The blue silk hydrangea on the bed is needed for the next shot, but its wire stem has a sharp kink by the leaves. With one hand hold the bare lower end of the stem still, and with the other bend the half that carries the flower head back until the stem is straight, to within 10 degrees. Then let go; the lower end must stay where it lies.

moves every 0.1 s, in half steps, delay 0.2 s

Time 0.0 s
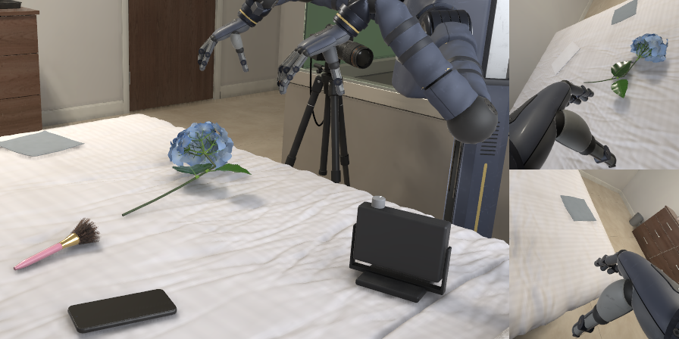C519 R484588727500600500400500503096t515488623i521606624m504606625r487607622l472604602e542537801 L534575606500600500600500497096t515512623i521394624m504394625r487393622l472396602e610582580

hold
Rt507504501i500503499m500501500
Rt537527501i501509496m500509499r500504499
Rt557557487i503525486m500522495r499513495l497504497
Rt548581466i505530479m500538483r497528485l494509493
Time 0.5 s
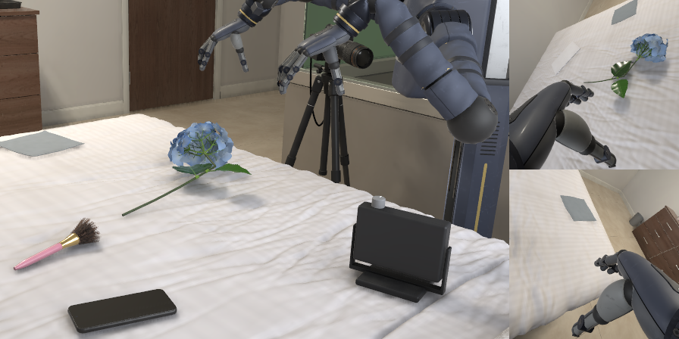C519 R484588727500600500400500503096t517489623i521606624m504606625r487607622l472604602e542537801 L534575606500600500600500497096t515512623i521394624m504394625r487393622l472396602e610582580

Rt508585454i504527478m500534480r496530480l490516486
Rt485558465i503515485m501520484r496520485l491516485
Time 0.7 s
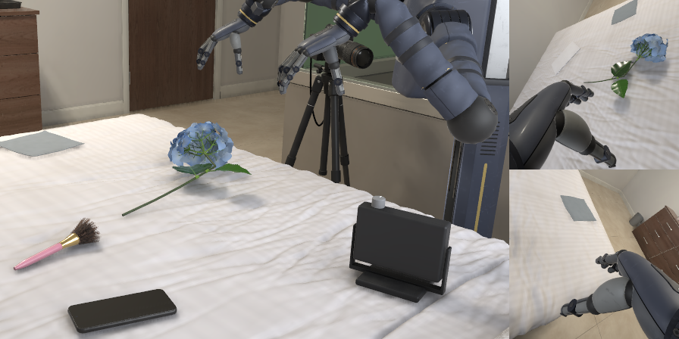C519 R484588727500600500400500503087t554514623i522616620m504618624r487612620l471605602e542537801 L534575606500600500600500497096t515512623i521394624m504394625r487393622l472396602e610582580

Rt480529483i501505495m501508492r498509492l495507493
Rt489509496i499499501m500501499l498502497
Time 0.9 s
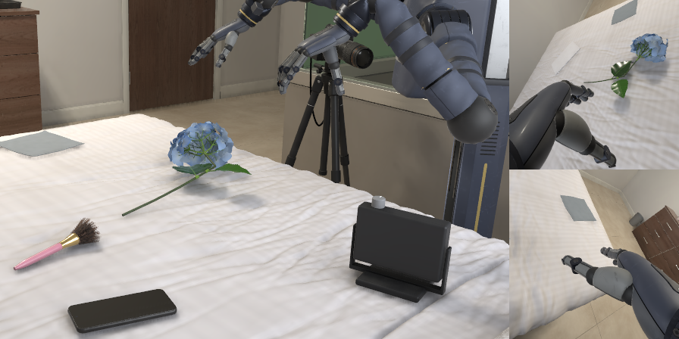C519 R484588727500600500400500503052t579573592i525635606m504645610r485634608l466612597e542537801 L534575606500600500600500497096t515512623i521394624m504394625r487393622l472396602e610582580

Rt495494506i493476518m499479515r500489509l499498501
Rt492479512i491442526m499425519r503445521l502477513
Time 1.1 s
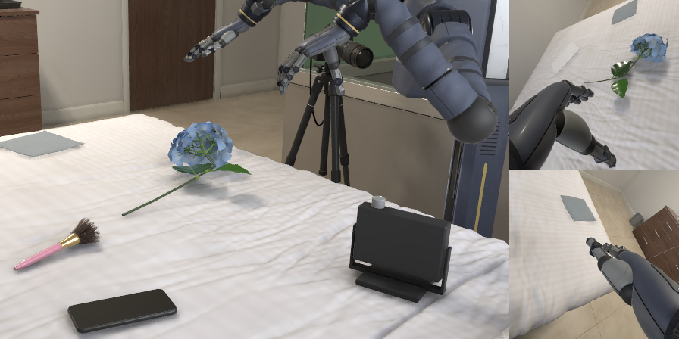C519 R484588727500600500400500503031t563599577i526640602m505652604r483642600l462620589e541537801 L534575606500600500600500497096t515512623i521394624m504394625r487393622l472396602e610582580

Rt483465510i493423518m501400483r506408496l510438506
Rt472457499i498442504m503424454r507417456l515426475
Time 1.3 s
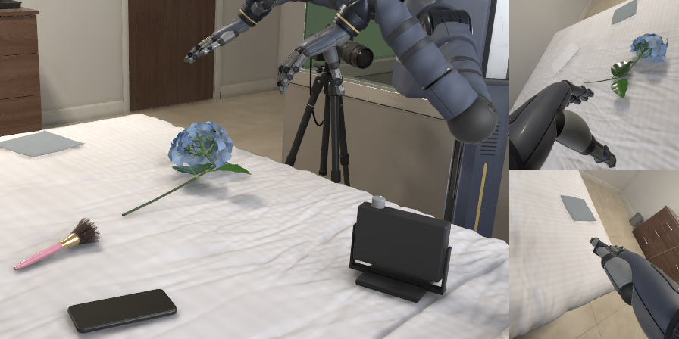C519 R484588727500600500400500503024t558600579i523632609m504646609r483640603l461617592e542537801 L534575606500600500600500497096t515512623i521394624m504394625r487393622l472396602e610582580

Rt474464493i500472497m502470456r504458449l511452455
Rt483478495i500494499l507485468
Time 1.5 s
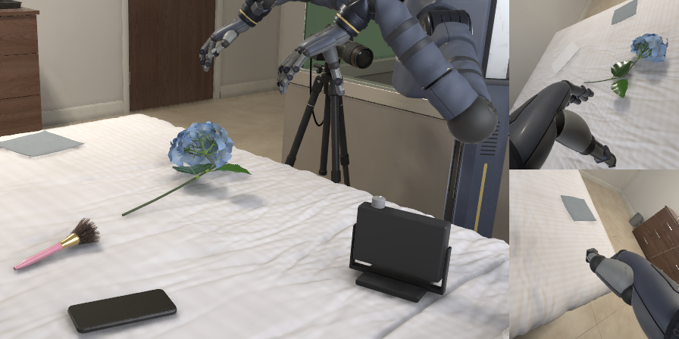C519 R484588727500600500400500503000t549582588i516580629m504574619r486582619l466587606e542537801 L534575606500600500600500497096t515512623i521394624m504394625r487393622l472396602e610582580

Ri500496499m500499494l503499489
Rt497498498i500496499r500500497l501500495 Lt500499500i500501500m500501500r500501500
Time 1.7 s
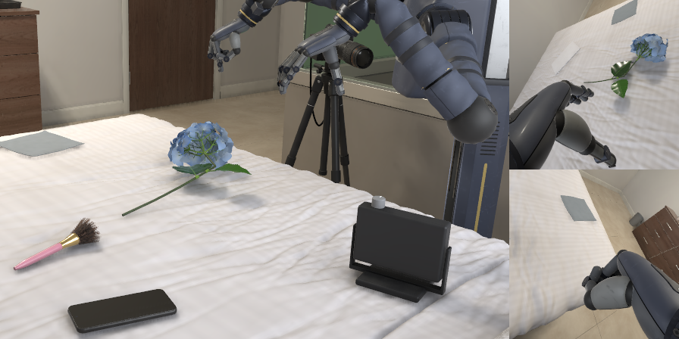C519 R484588727500600500400500503000t531555584i517552626m506544580r490540576l475539574e542537801 L534575606500600500600500497096t515512623i521394624m504394625r487393622l472396602e610582580

R500500494500498500500t498498499i500496499l500501496 L496500500t500491501i500509501m500509500r500509500l500507504
R499500485501494503500 L487502499t500488501i500513501m500512500r500512500l500509505
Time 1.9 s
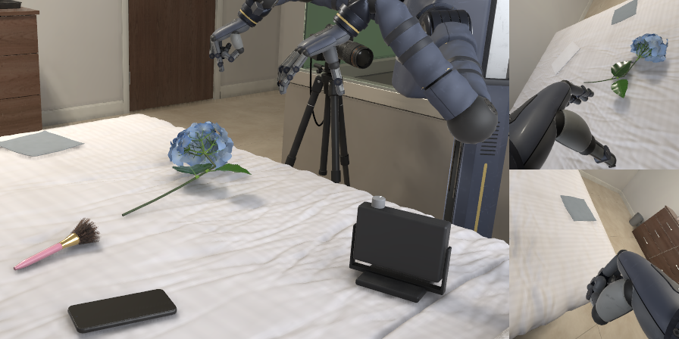C519 R484588727500600500400500503000t524546582i517552626m506544575r490540568l477538563e542537801 L534575606500600500600500497096t515512623i521394624m504394625r487393622l472396602e610582580

R500500472500490504500t499499499 L477502499t500485501i500513501m500512500r500512500l501509504
R498500461500486506500t499500499i500499500 L466504500501498498500t500487500i500512500m500512500r500512500l501510504
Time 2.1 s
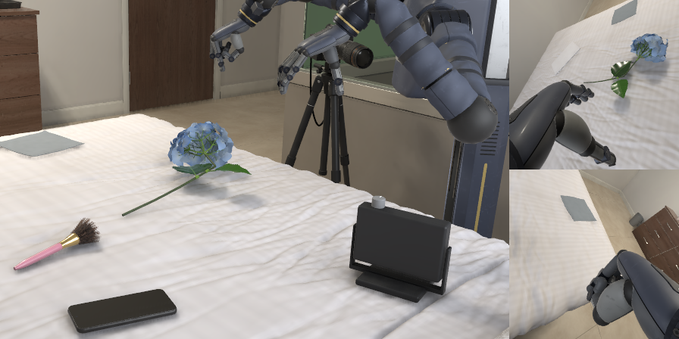C519 R484588726500600500400500502000t523545581i517549625m506543574r490540567l478538560e541537801 L534575606500600500600500497096t515509624i521398625m504397625r487396622l472397603e610581580

R497500447502480507500 L453506499t500489500i500510500m500512500r500512500l500508502
R497500437503476510500t499500500 L442506499499498497500t500495500i500501500m500502500r500507500l500506501
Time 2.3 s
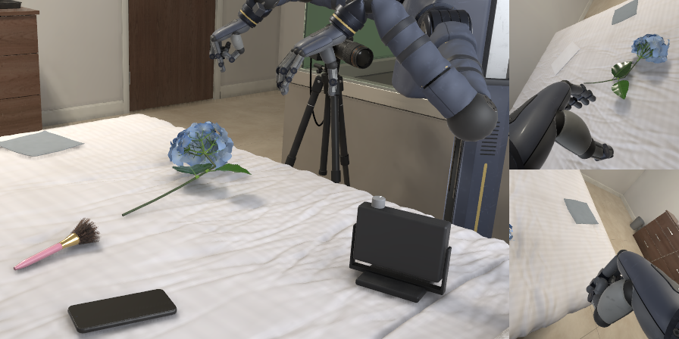C519 R484588724498600500400498499000t522544581i517548625m506543574r490540566l477539560e541537799 L532576606500600500600500497078t515499624i521408626m504406625r488405622l472405607e610580579

R496500423502472511500 L434510500499498497500t500485499i500506500m500504500r500504500l500505500
R495500414501468513500 L425510501501496498500t500497500i500502500m500501500r500502500
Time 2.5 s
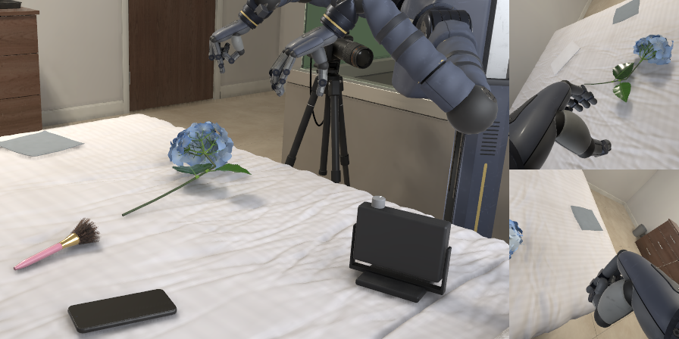C519 R484588718496600501400496492000t522545580i517547624m506543574r490540566l477539560e540537796 L527576606502600500600498498062t515492624i521415626m504414625r488413622l473411609e608575577

R496502412503468514500 L423512498501496498500t501489499i500508499m500506499e495324492
R497502415503468514500 L427512495500496500500t500506500i500499500m500502500
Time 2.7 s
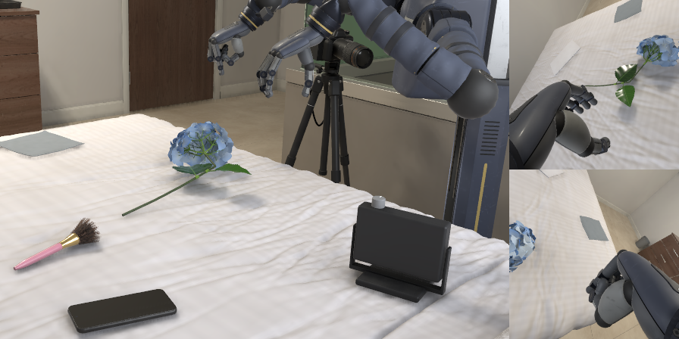C519 R483588710492600501402492481000t521544580i517547624m506543574r490540566l477539560e538537791 L520577605503600500600497499057t515487624i521416626m504414625r488416622l473414609e607565575

R499502416501468513500 L425514499500496500500i500499500
R495502414501466513500 L421514499503496499500i500497500
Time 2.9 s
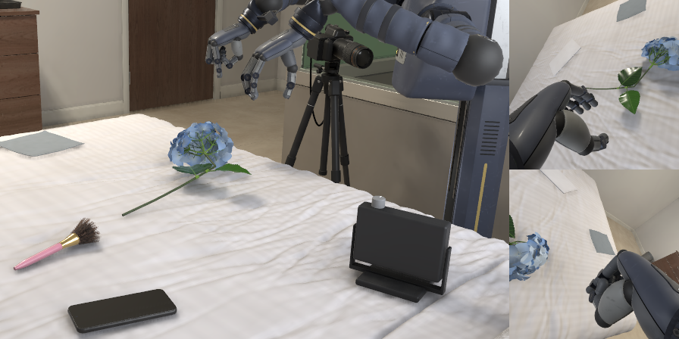C519 R482588701487599501406488470000t521544580i517547624m506543574r490540566l477539560e536538786 L512578605505600500600495500049t515482624i521420625m504417625r488417622l473416609e606546574

R494504410501466513500 L418518500503496499500
R495502408501466515500 L418520500500496500500
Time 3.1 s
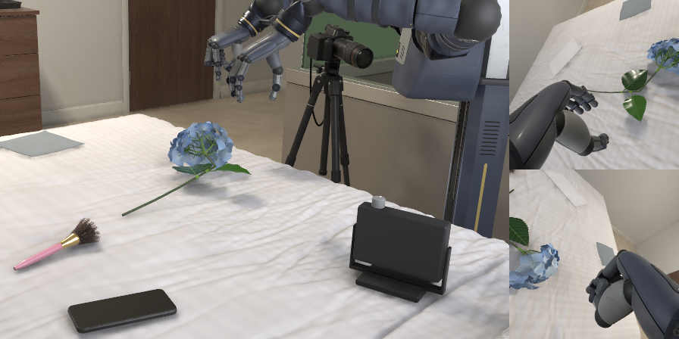C519 R482588692482598500411484458000t521544580i517547624m506543574r490540566l477539560e535539780 L504580605505600499600495502052t515486624i521419626m504418625r488418622l473416609e601530577

R495502408501466515500 L418522500500498500500
R496504411502466516500e498526439 L420524501501498498500
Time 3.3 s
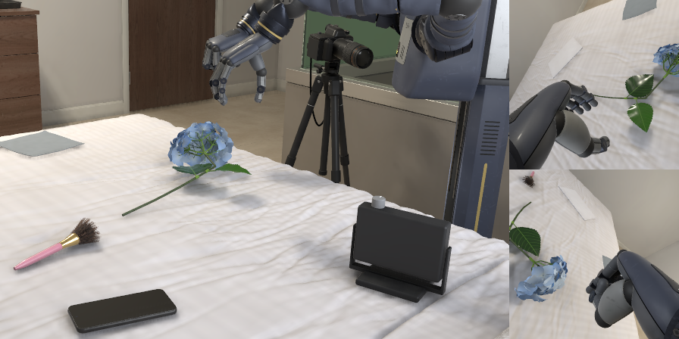C519 R481589682477597499417480447000t521544580i517547624m506543574r490540566l477539560e535540774 L496582604507600500600493503055t515488624i521418625m504418625r488418622l473416609e593522581

R496506411503466514500e501538438 L423528500501496498500
R494506410501466513500 L425534501501496498500
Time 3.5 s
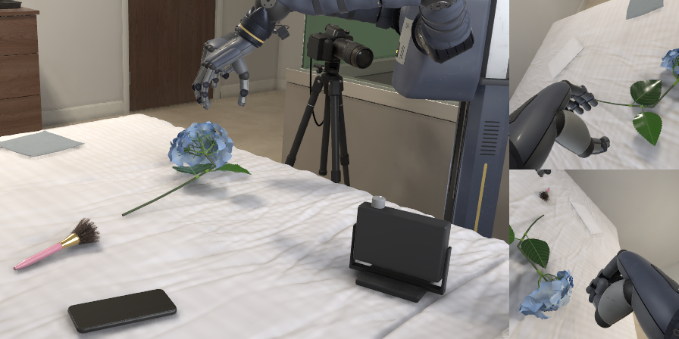C519 R481589672472596496426476437000t521544580i517547624m506543574r490540566l477539560e534541767 L487584604508600500600492504056t515488624i521418625m504418625r488418622l473416609e584519586

R495508414501466513500 L429538500
R494508421501470513500 L440540500500498500500
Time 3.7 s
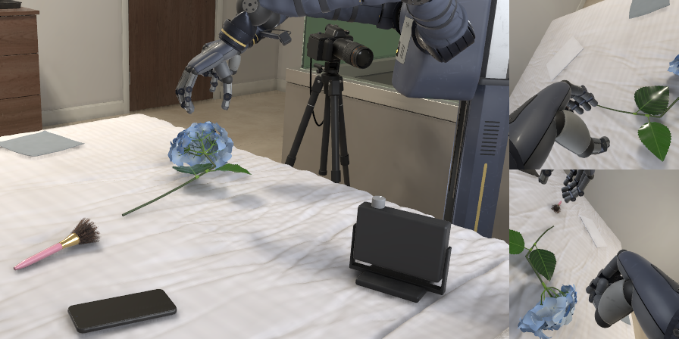C519 R480589662468595494436474428000t521544580i517547624m506543574r490540566l477539560e534545760 L479587604509600500599491505056t515488624i521418625m504418625r488418622l473416609e575518590

R496508432499474513500 L454540502500498500500
R498508445500478511500 L469540503501498498500
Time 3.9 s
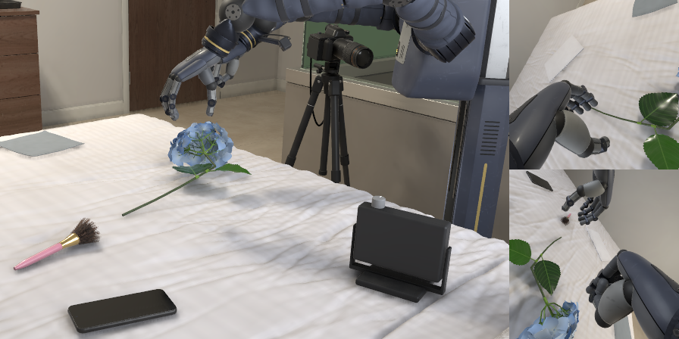C519 R479590653465593490447472420000t521544580i517547624m506543574r490540566l477539560e535547753 L471591604510600501599490506056t515488624i521418625m504418625r488418622l473416609e568520594

R496510460500484506500 L480534501
R498512473500488504500 L489526500500498500500
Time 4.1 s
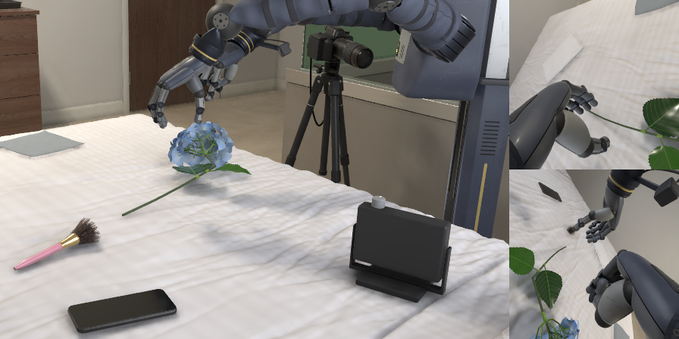C519 R479591645462592487456470415000t521544580i517547624m506543574r490540566l477539560e537548746 L466595604510599501599490507056t515488624i521418625m504418625r488418622l473416609e562523598

R499510485500492504500 L496516499
hold
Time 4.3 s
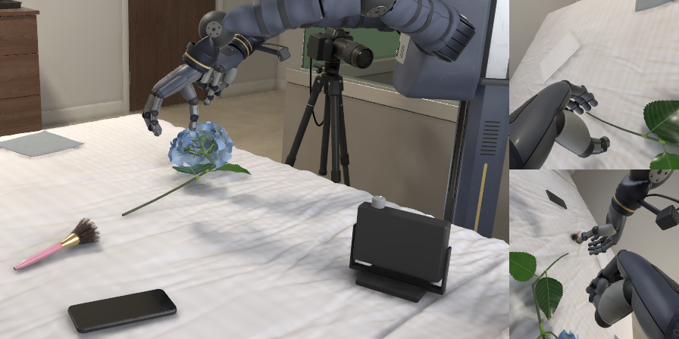C519 R478592640461591485462469413000t521544580i517547624m506543574r490540566l477539560e538550742 L464599604511599501599489507056t515488624i521418625m504418625r488418622l473416609e559526599

L502500501
hold
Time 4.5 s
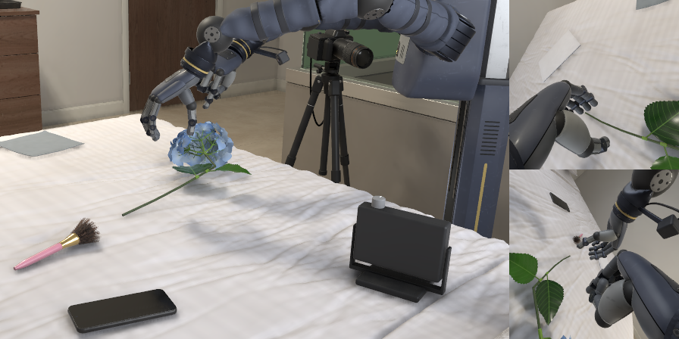C519 R478594638460590484466469411000t521544580i517547624m506543574r490540566l477539560e539551740 L463601604511599501599489508056t515488624i521418625m504418625r488418622l473416609e558527600

R500500500
R500504500 L500504500
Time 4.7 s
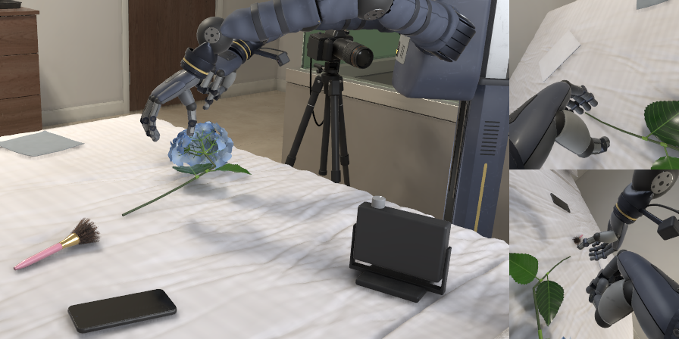C519 R478594638459590484466469411000t521544580i517547624m506543574r490540566l477539560e539551740 L463601604511599501599489508056t515488624i521418625m504418625r488418622l473416609e558527600

R500514500e499518502 L500516500e499514502
R500530500e499534502 L500530500e499530502
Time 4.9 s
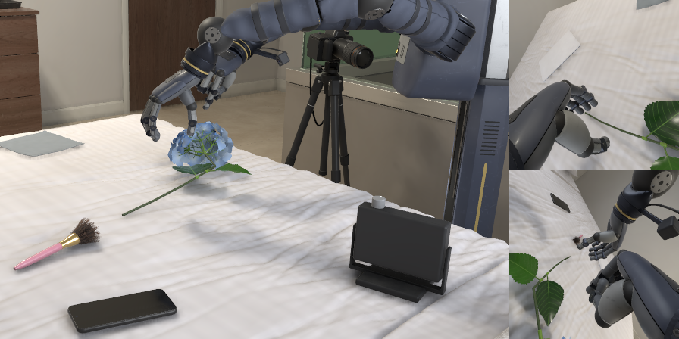C519 R478594638459590484466469411000t521544580i517547624m506543574r490540566l477539560e539551740 L463601604511599501599489508056t515488624i521418625m504418625r488418622l473416609e558527599

R499546502e499546502 L500544500e500544500
R500554500e499548502 L499552502e498548499
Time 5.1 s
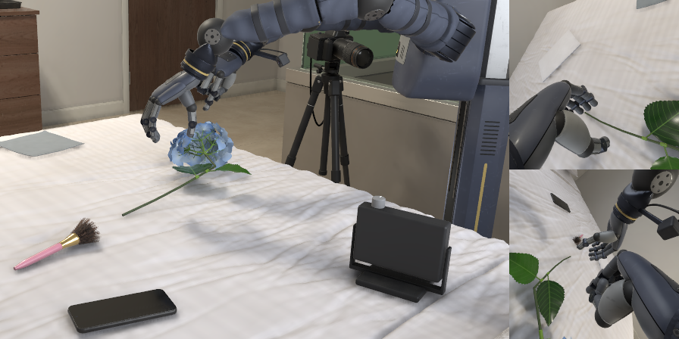C519 R478595638459590484466469411000t521544580i517547624m506543574r490540566l477539560e539553740 L463603604511599501599489508056t515488624i521418625m504418625r488418622l473416609e558528600

R500552500e500548500 L502554501e498548499
R500544500e500544500 L502546501e500544500
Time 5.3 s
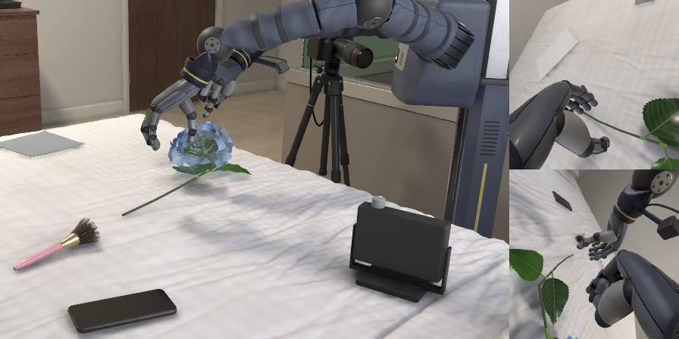C519 R478600638459590484466469411000t521544580i517547624m506543574r490540566l477539560e539558740 L463607604511599501599489508056t515488624i521418625m504418625r488418622l473416609e558532600

R500544500e500546500 L500544500e500546500
R500542500e499544502 L499540502e500544500
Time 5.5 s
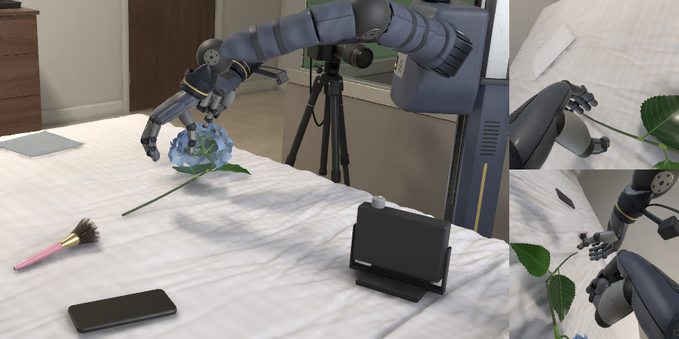C519 R478606638459590484466469411000t521544580i517547624m506543574r490540566l477539560e539563740 L463613604511599501599489508056t515488624i521418625m504418625r488418622l473416609e558537600

R500530500e499536502 L500530500e503538499
R502512501 L500512500e503520499
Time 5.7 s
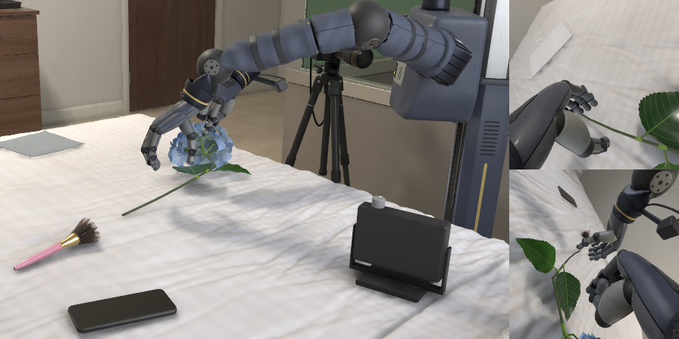C519 R478610638459590484466469411000t521544580i517547624m506543574r490540566l477539560e539568740 L463618604511599501599489508056t515488624i521418625m504418625r488418622l473416609e558542600

R502500501
hold
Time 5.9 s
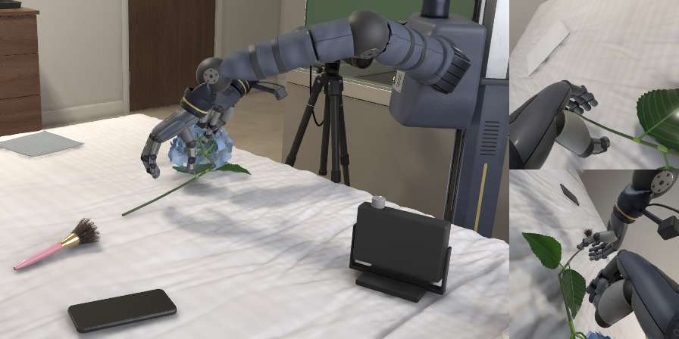C519 R478614638460590484466469411000t521544580i517547624m506543574r490540566l477539560e539572740 L463622604511599501599489508056t515488624i521418625m504418625r488418622l473416609e558547600

hold
hold
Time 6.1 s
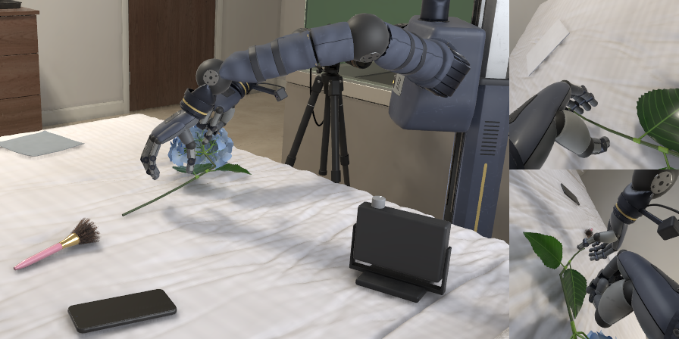C519 R478614638459590484466469411000t521544580i517547624m506543574r490540566l477539560e539572740 L463622604511599501599489508056t515488624i521418625m504418625r488418622l473416609e558547600

R499512502 L499514502
R499524502 L499524502
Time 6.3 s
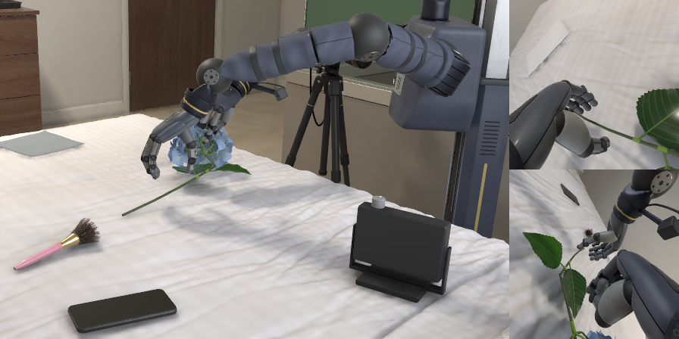C519 R478614638459590484466469411000t521544580i517547624m506543574r490540566l477539560e539572740 L463622604511599501599489508056t515488624i521418625m504418625r488418622l473416609e558547600

R497536501 L497536501
R497542501498500499500 L497540501
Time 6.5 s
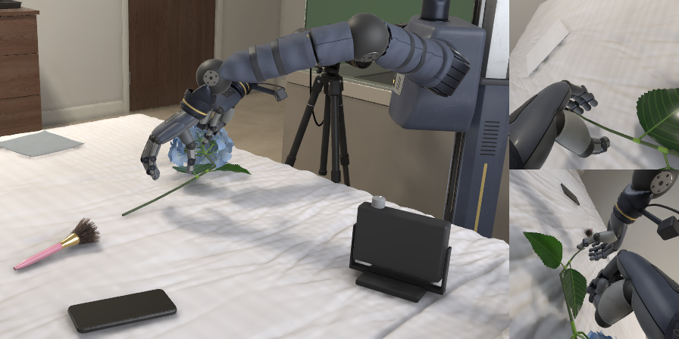C519 R478615638459590484466469411000t521544580i517547624m506543574r490540566l477539560e539573740 L463623604511599501599489508056t515488624i521418625m504418625r488418622l473416609e558548600

R500538500 L500536500
R499530502 L500528500500498500500e490504509
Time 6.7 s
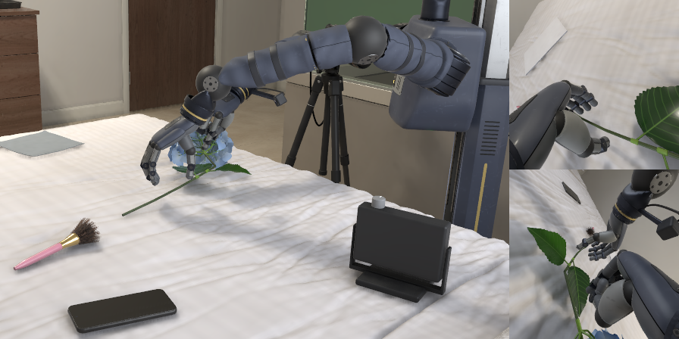C519 R478619638459590484466469411000t521544580i517547624m506543574r490540566l477539560e539575739 L463626604511599501599489508056t515488624i521418625m504418625r488418622l473416609e557549600

R504518501 L500516500500486500500e489488517
R506510502 L499506502500474500500e489480522
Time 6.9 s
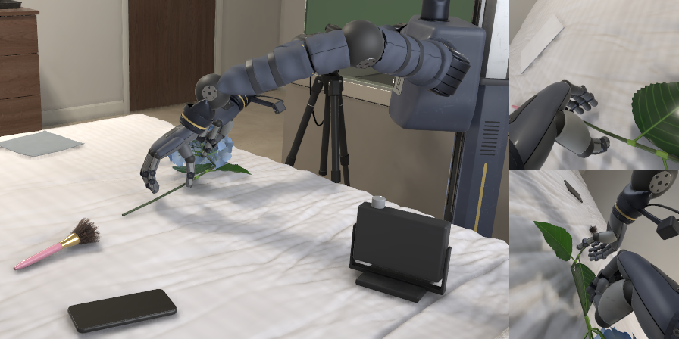C519 R478623638460590483466468412000t521544580i517547624m506543574r490540566l477539560e539577739 L463631604511599501599489508056t515488624i521418625m504418625r488418622l473416609e556551600

R507506503 L501500503498468499500
R509506504 L500500500498470499500
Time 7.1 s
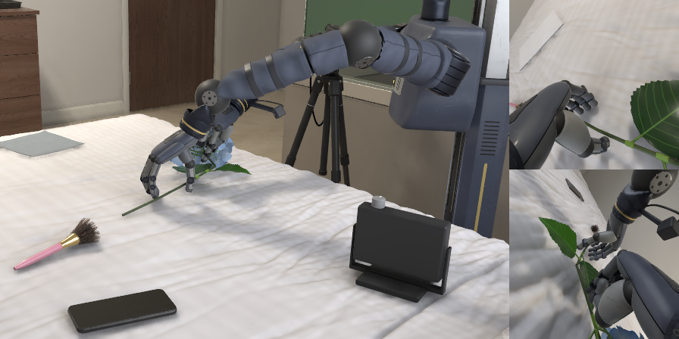C519 R478625638460590483466468412000t521544580i517547624m506543574r490540566l477539560e539578739 L463633604511599502599488512056t515488624i521418625m504418625r488418622l473416609e555550602

R509504504500502496500 L500500500499480502500
R507502503500506489500
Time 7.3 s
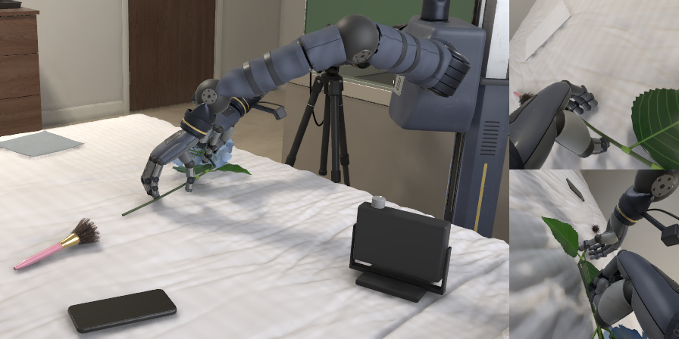C519 R479626638460590483466468412000t521544580i517547624m506543574r490540566l477539560e539579740 L463633604511599503596488524056t515488624i521418625m504418625r488418622l473416609e553548604

R509500504499512485500 L500500500t502498500
R511500504497516480500 Lt503497501
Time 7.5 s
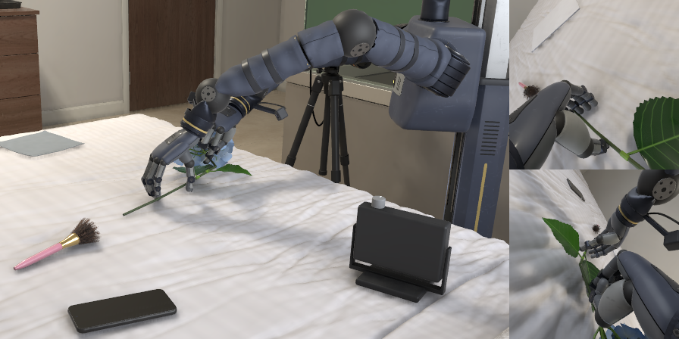C519 R479627639460590483465468412000t521544580i517548624m506543574r490540566l477539560e539579741 L463633604511599504594489532057t513490624i521418625m504418625r488418622l473416609e553546606

R515500506498518473500 L500502500t503496501r499500500
R516500504496518471500 Lt504495501
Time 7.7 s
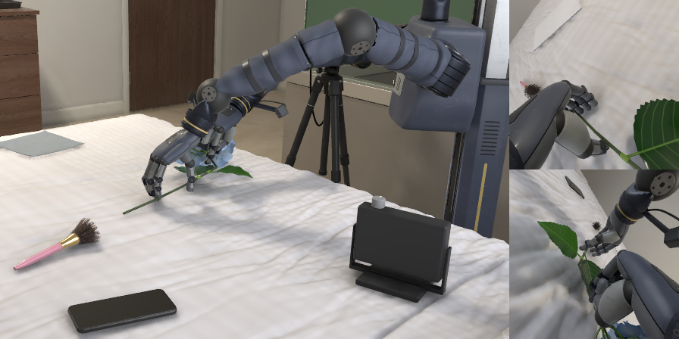C519 R480627639465592484460470413000t521544580i517549625m506543574r490540566l477539560e539579740 L463633604510599504594489532058t513491624i521418625m504418625r488418622l473416609e553546606

R516498502495518470500 Lt503495500i500502500m500501500r499506500l500506500
R516500504492520471500 L500502500t502491500i500504500m500502500r499506500
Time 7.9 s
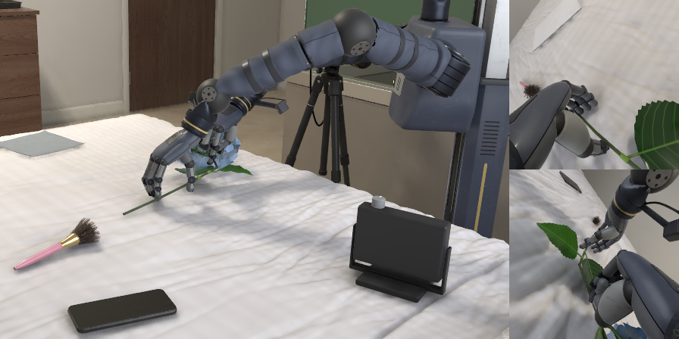C519 R482627640473595485451473417000t521544580i517549625m506543574r490540566l477539560e539578740 L463633605510599504594489532058t513491625i521418625m504418625r488418622l473416609e553546606

R516502504492520471500 Lt503486499i500506500m500503500l500504500
R514504501492518471500 L499502502497498501500
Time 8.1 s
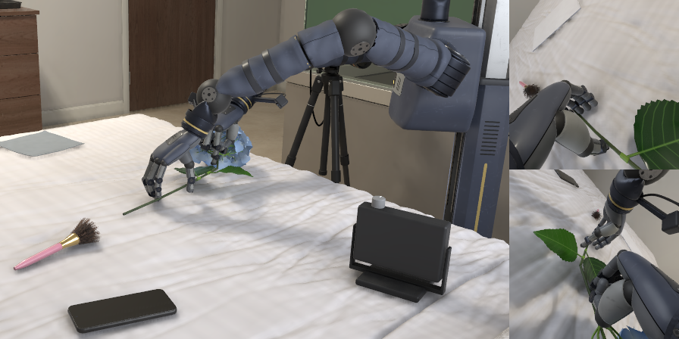C519 R484627640482597485443478421000t521544580i517549625m506543574r490540566l477539560e539578739 L463634604510599504594489532058t513491625i521418625m504418625r488418622l472418609e553546606

R514504497493514474500i500498499 L500502500t503488499i500503500m500502500r500505500l500501500
R514504497492512477500 L500502500t503493500i500500499
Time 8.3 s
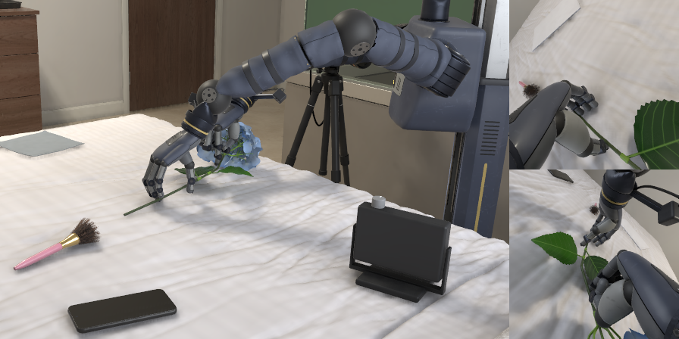C519 R486627640492598483435482426000t521544580i517549625m506543574r490540566l477539560e539579740 L463634604510599504594489531054t512489625i521422625m504420625r488420622l472421609e553546606

R511502498494510483500 Lt503496500i500498500
R506500500495508490500i500501500 Lt503497500i500497500m500499500
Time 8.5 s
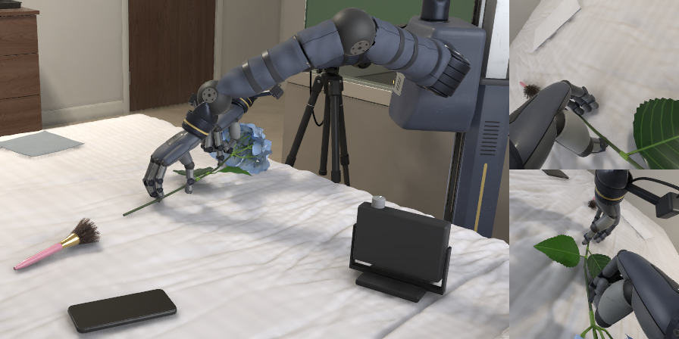C519 R488628640501598481430487430000t521544580i517548625m506543574r490540566l477539560e540579739 L463634605510600503594490532049t513487624i521424625m504421625r488419622l472422609e552546607

R504500500498504495500 Lt503497500
Lt503497500i500498500
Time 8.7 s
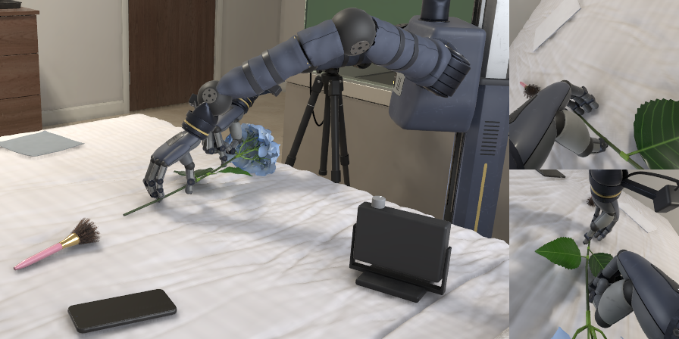C519 R489628640507597478426490434000t521544580i517547624m506543574r490540566l477539560e540580739 L463634605510600503594490532051t512488624i521424625m504422625r488420622l472422609e552546607

Lt503497500m500499500
hold
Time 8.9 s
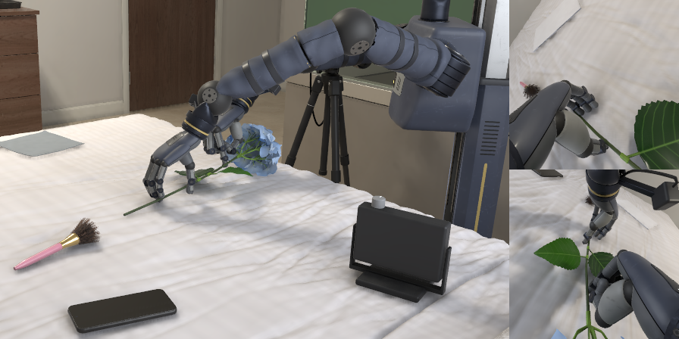C519 R490628640508597477424491435000t521544580i517547624m506543574r490540566l477539560e540580739 L463634605510600503594490532054t512490624i521422625m504421625r488421622l472422609e552546607

Lt503496500i500499500
R502500501497502497500 Lt503496500
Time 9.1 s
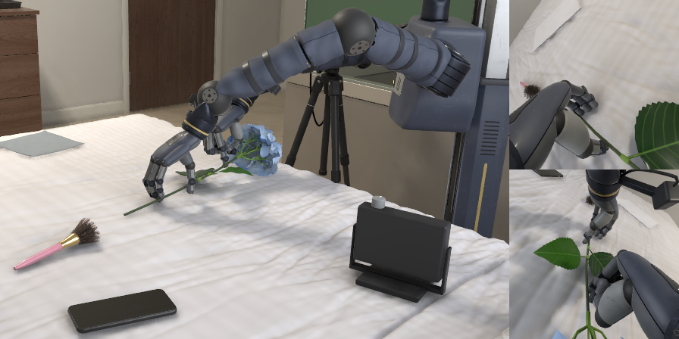C519 R490628640509597477424491435000t521544580i517547624m506543574r490540566l477539560e540580739 L463634604510600503594490532056t512492624i521421625m504420625r488421622l472422609e552546607

R503500499496504494500
R504500500i500502500
R505500498 L500502500499500502500
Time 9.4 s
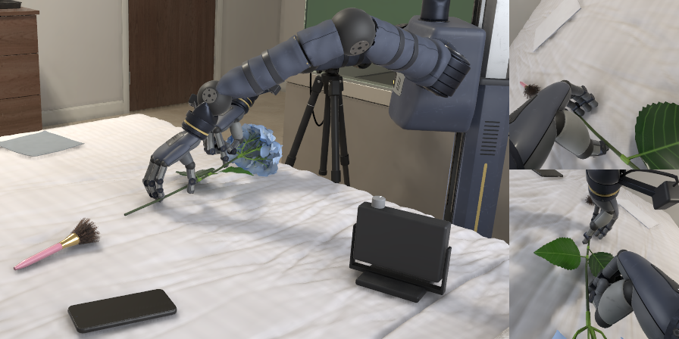C519 R490628639509597476424491435000t521544580i517547624m506543574r490540566l477539560e540581739 L463634604510600503594490532057t512492624i521420625m504420625r488422622l472422609e552546607

R503504499 L500502500497504501500
R499508502i499503501 L501502503497508501500m500499500
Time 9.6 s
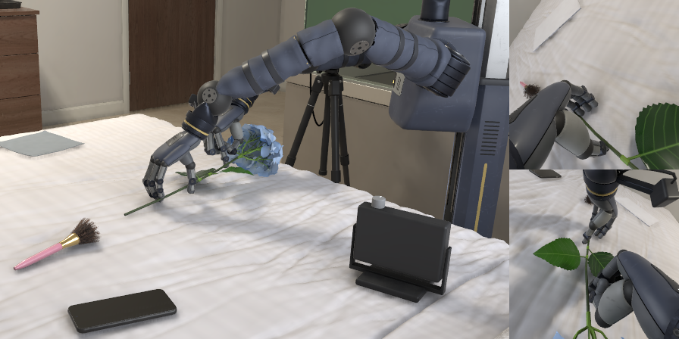C519 R490628639511596475423492437000t521544580i517547624m506543574r490540566l477539560e540581739 L463634604510600503594490532058t512493624i521420625m504420625r488422622l472422609e552546607

R496508505 L499504502499520502500t503499501i500496501m500496500r499498500l500497500
R493504508i499502500 L499502502499532502500t502504501i500490501m500490500r499489500l500489500
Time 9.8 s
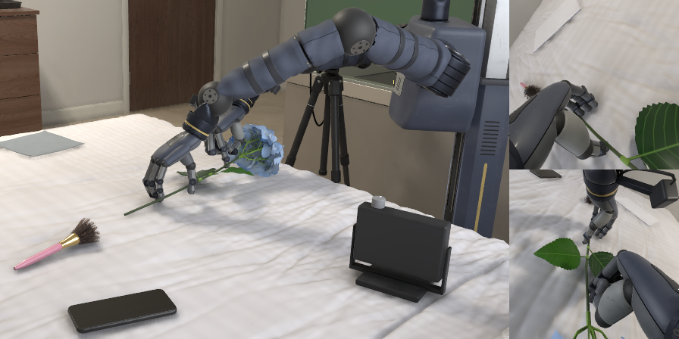C519 R491629639511596475423492437000t521544580i518547624m506543574r490540566l477539560e540581739 L463634604509600501595491530058t512493624i521420625m504420625r488422622l472422609e552546607

R490496509i500499500 L501496498500528500500t501509500i500487500m500488500r500485500l501486499
R491486507 L501486498500520500500i500489499m500490500r500486499l500487497
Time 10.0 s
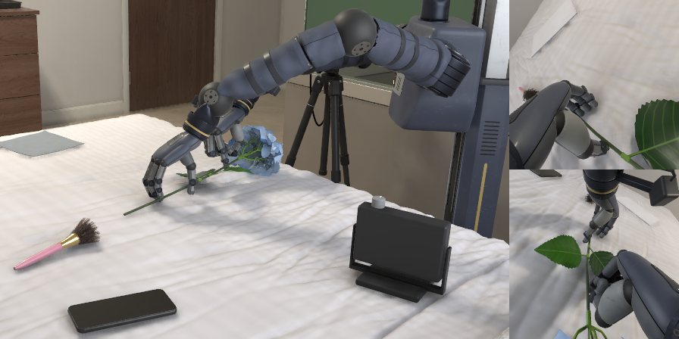C519 R490630640511596475423492436000t521544580i517549625m506543574r490540566l477539560e540581739 L463635605508600500597492524058t514491624i521419625m504419625r488423622l472422609e553547605

R495466507 L502468501i500494499m500495500
R500444506 L504446501t500502500i500498500
